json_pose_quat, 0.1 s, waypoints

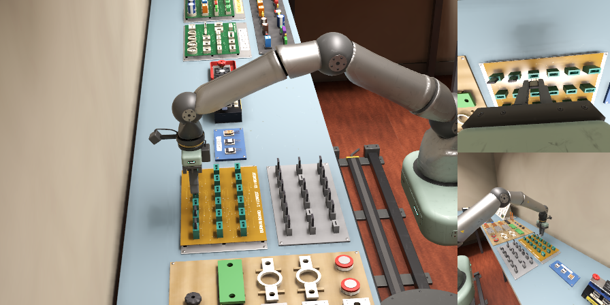R 700 71 892, 0 0 -100, 1 -100 0, 19. Base. Camera 632 1659 1984, -1 -85 -53, -100 4 -4
{"arm": {"position": [0.700, 0.071, 0.892], "rotation": [0.001, 1.000, 0.004, -0.002], "gripper": 0.019}, "base": [0.000, 0.000, 0.000]}

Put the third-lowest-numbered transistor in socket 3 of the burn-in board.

{"arm": {"position": [0.701, 0.071, 0.890], "rotation": [0.000, 1.000, 0.003, 0.001], "gripper": 0.000}}
